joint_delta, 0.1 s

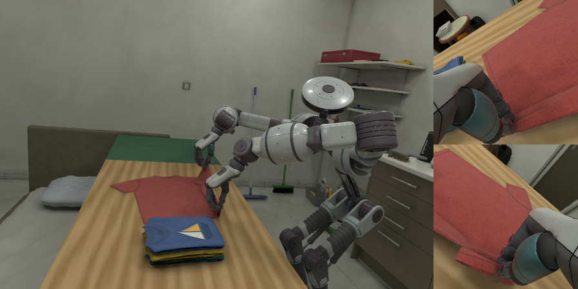R joints 129 56 -86 121 66 -81 66, 708 -186 103, -10 0 -99, 99 0 -10, 0, tips 21 49 154, 30 64 155, 7 63 153. L joints -26 137 54 110 74 -56 72, 771 163 49, -13 0 -99, -99 1 13, 0, tips 22 -47 154, 29 -64 155, 7 -62 153. Torso joints 276. Base. Camera 1238 1171 551, -38 -90 -22, -92 37 11

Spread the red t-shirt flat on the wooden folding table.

R499496502488506504493500t505539482i498472487m500491495 L499501500497501501498500t504463483i500525488m500509495 B500500500
